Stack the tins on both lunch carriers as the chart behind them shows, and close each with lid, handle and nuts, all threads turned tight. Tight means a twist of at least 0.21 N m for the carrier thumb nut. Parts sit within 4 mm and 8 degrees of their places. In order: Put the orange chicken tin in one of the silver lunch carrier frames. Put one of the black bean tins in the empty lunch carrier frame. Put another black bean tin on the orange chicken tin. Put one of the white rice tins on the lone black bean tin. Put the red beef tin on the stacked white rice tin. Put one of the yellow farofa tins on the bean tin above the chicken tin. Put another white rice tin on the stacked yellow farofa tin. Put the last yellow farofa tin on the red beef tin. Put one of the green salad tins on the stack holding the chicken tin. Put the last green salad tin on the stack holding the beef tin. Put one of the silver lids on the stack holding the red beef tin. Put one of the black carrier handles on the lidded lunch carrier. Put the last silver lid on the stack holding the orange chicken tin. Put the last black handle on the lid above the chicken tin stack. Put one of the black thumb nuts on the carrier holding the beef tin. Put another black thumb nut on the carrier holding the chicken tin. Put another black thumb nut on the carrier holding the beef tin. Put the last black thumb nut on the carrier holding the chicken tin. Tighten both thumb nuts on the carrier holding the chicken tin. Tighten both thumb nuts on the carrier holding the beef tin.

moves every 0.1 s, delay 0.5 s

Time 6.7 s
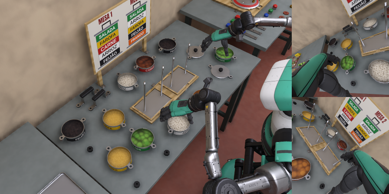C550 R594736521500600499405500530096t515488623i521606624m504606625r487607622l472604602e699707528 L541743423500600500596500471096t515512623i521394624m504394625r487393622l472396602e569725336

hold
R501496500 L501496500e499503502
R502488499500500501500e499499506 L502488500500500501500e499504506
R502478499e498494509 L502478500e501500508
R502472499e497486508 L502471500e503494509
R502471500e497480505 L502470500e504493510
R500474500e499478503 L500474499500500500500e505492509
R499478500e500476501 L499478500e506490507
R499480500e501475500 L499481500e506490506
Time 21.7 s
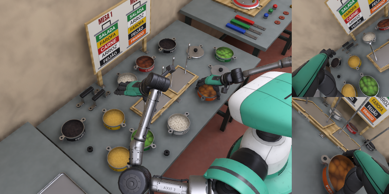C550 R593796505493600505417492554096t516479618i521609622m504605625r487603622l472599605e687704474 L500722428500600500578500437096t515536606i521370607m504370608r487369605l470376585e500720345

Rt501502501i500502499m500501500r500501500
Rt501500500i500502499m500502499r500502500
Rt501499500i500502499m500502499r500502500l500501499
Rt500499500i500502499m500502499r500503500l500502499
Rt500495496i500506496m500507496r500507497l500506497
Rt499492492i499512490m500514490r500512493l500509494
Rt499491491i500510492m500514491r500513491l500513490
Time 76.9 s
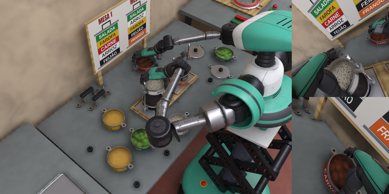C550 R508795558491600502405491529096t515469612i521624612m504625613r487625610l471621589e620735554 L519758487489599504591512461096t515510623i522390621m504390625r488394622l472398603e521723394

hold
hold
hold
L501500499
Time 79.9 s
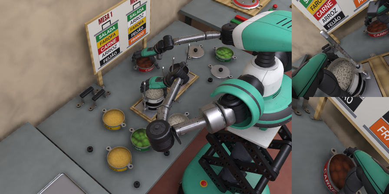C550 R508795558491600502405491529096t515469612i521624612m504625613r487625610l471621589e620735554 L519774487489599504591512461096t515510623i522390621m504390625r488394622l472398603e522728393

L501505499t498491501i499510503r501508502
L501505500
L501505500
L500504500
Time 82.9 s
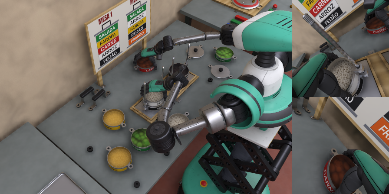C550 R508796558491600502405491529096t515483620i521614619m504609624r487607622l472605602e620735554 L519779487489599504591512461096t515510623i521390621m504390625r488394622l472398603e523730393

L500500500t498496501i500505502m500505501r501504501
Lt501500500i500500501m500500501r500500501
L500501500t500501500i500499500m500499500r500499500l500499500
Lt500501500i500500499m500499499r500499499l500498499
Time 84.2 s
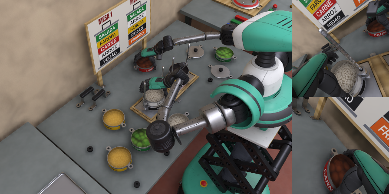C550 R508795558491600503405491530096t515488622i521612620m504609625r487606622l472604602e620735554 L519772487489599504591512461096t515518621i522381615m504383620r487386618l473392600e523729393

R514461478500497500500 L482470461500521499500t501500500i500502502
R511450472500496500500 L478490451500526499500i500503503
R506442467500496500500 L478505448500529500500i500504504
R502441466500496500500 L478516450501529500500i500504503
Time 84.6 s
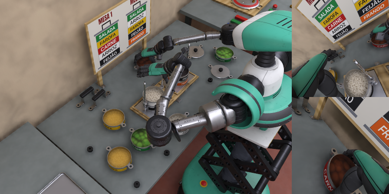C550 R509795558491600503405491529096t515488622i522611620m504609625r487606622l472604602e620735554 L518747485490599505590512458096t514531612i521371607m504375613r487375610l471382591e521720393

R500440467500496500500 L477521452501529500500e554481456
R499440467499496500500 L476525453501529500500e541490472
R499441466499496500500t497509501i498493502r502494502 L476528453501529500500
R500444462500496500500 L477530453501529500500
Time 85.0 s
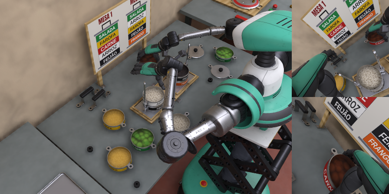C550 R514781549491600502404491525096t515488622i522611620m504609625r487606622l472604602e625730559 L511737470492599507574510433096t515531612i521373610m504375613r487375610l471381590e531713371

R502448457500495500500 L479530454500529500500
R504455451500495500500 L479530455500529500500
R505464446499495500500t497507501m501489502r502492502 L479531456499530501500
R506473441499496500500 L479531456499530501500
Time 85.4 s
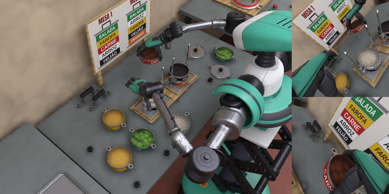C550 R514757536491600501403491521096t515488622i522611620m504609625r487606622l472604602e623721560 L503746451496599509541510409096t515531612i521376612m504375613r487375610l471381590e552705351

R508482438500496500500 L480531455499530501500
R509489439500496500500 L479531455499530500500
R508495446500496500500 L479531455499530501500
R506500460e485501484 L480530459499528501500
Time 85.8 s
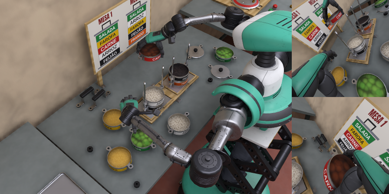C550 R515738518490600501402490515096t515489622i521611620m504609625r487607622l472604602e617712557 L494758433500599511503511401096t515531612i521376612m504375613r487375610l471381590e555706349

R504504476499498500500e491504490 L483527464499524501500
R502506489 L488523474499518500500
R501504497 L493518486498510501500
R501504499 L498513495498505501500
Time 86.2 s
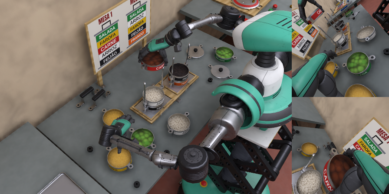C550 R517732494490600500401490509096t515489622i521610620m504608625r487606622l472604602e609706550 L486771414504599510463510408096t515531612i521376612m504375613r487375610l471381590e547710355

R501501500 L500506499
hold
hold
hold
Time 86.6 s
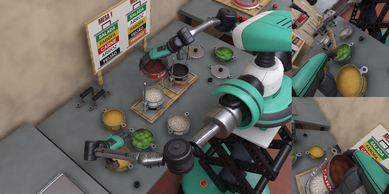C550 R518733485490599499401490507096t515489622i521610620m504608625r487606622l472604602e605707545 L480781401507599509437511423096t515531612i521376612m504375613r487375610l471381590e537715364

hold
hold
R501499501
hold
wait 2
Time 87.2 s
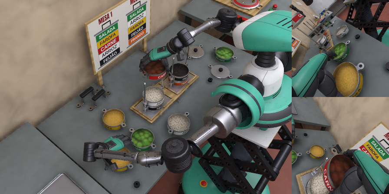C550 R519734485490600499401490507096t515489622i521610620m504608625r487606622l472604602e605707545 L480783401506600507435509424096t515531612i521376612m504375613r487375610l471381590e535716366

R500500500 L501501499
R500503500501501500500 L501504499
R500505500 L500506500
R500505499501501500500 L500506501
R500504499 L500506500
R500505499501501500500 L501506500
R501505500 L501505500
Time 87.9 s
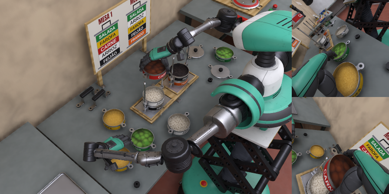C550 R519734485490599499401490507096t515489622i521610620m504608625r487606622l472604602e605708546 L480783401506600507435509424096t515531612i521376612m504375613r487375610l471381590e535716366

R501505500501500500500 L501505501
R501504500 L500506500
R500504500 L500506500
R500504500 L500506500
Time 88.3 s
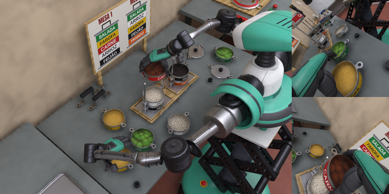C550 R518737485490600500401490508096t515489622i521610620m504608625r487606622l472604602e605708545 L480786401506600507435509424096t515531612i521376612m504375613r487375610l471381590e535716366

R500504500 L500506500
R501504500 L500506500
R501505500 L501506500
R501505500 L501506500
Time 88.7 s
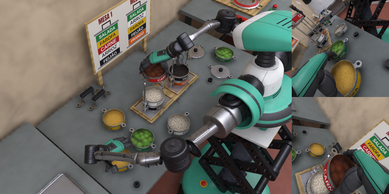C550 R519739485490600501401490509096t515489622i521610620m504608625r487606622l472604602e605709545 L480788401506600507435509424096t515531612i521376612m504375613r487375610l471381590e534717367

R501505500 L501506500
R500504500 L500505500
R500504500 L500504500
R500504500
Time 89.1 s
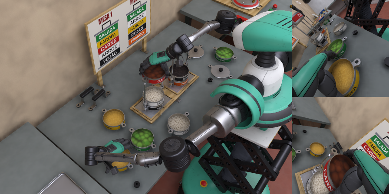C550 R518741485490600501401490508096t515489622i521610620m504608625r487606622l472604602e605710545 L480791401506600507435509424096t515531612i521376612m504375613r487375610l471381590e534718368

R501503500
hold
hold
R500508500 L500498499t500499500m500502501r500501501l501502502
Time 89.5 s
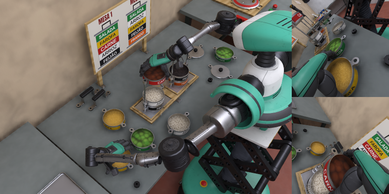C550 R519743485490600501401490508096t515489622i521610620m504608625r487606622l472604602e605711546 L480793401506600507435509424096t515531612i521376612m504375613r487375610l471381590e533719368

R500518500 L500498499500501500500t500495503i500504504m500505504r500505504l501505505
R501532500 L500498500m500505504r500505504
R501540500 Li500505504m500505504r500505504l500505504
R501544500 Li500507505m500506504r500505504l500505504
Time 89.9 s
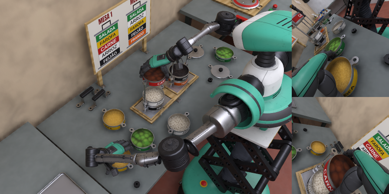C550 R519745485490600501401490508096t515489622i521610620m504608625r487606622l472604602e605711546 L480794401506600507435509424096t515531612i521376612m504375613r487375610l471381590e533719369

R501542500 Lt500499501i500507505m500506504r500506504l500505504
R501533500 Lt500498501i500507504m500506503r500506504l500505504
R500523500e501515498 Lt500496502i500506503m500505503r500506503l500504503
R500513500 Lt500495503i500503501m500505503r500506503l500506504
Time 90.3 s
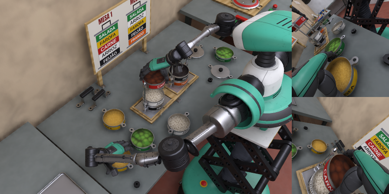C550 R518752485490599501401490508096t515489622i521610620m504608625r487606622l472604602e606714546 L480794400506600507435509425096t515527614i521379615m504379617r487379613l472385594e533719369

R500508499 Lt500496503m500505503r500506503l500506503
Lt500496502m500505502r500505502l500504503
Lt500495503m500501500r500505501
R501500500 Lt500494503r500505500l500499500
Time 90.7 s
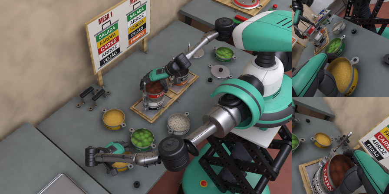C550 R519769485490600501401490508096t515489622i521610620m504608625r487606622l472604602e607722546 L480793401506600507435509425096t515524616i521385620m504387621r487386618l472391599e533719369

Lt500496501i500501500m500501500r500501500
Lt500492502i500504502m500504501r500502501
Lt500486503i500508503m500507502r500503501
Lt500484503i500509503m500508501r500505501
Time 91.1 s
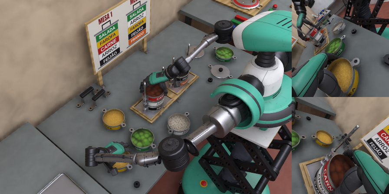C550 R519772485490599501401490508096t515489622i521610620m504608625r487606622l472604602e607725546 L480793401506600507435509425096t515519620i521388621m504392625r488393621l472399604e533719369

Lm500508501
Lt498489502i500508502m500509501r501505501
R500501500t498504501i500497502m500495501r501496501 Lr501506501
Rt499500500i500500501m500500501r500500501
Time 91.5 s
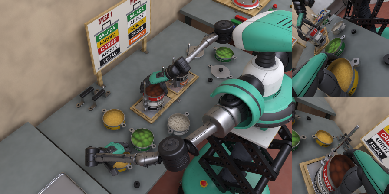C550 R519772485490599502401490508096t515489622i521610620m504608625r487606622l472604602e607725546 L480793401506600507435509425096t515515621i521389621m504392624r487395621l472398603e533719369

Rt500499499i500500499m500501499r500501500l500501499
Rt500499499i500500499m500501499r500501499l500502499
Rt500498499i500501498m500502498r500501498l500503498
R500500500t500497499i500503498m500503498r500502498l500503498 Lt497489502m501509501r501505501
Rt500491496i499511493m500511492r501509494l500510492
Rt500485493i500513491m500511492r501513492l500512491
Rt499488494i500509494m500510492r501510493l499511491
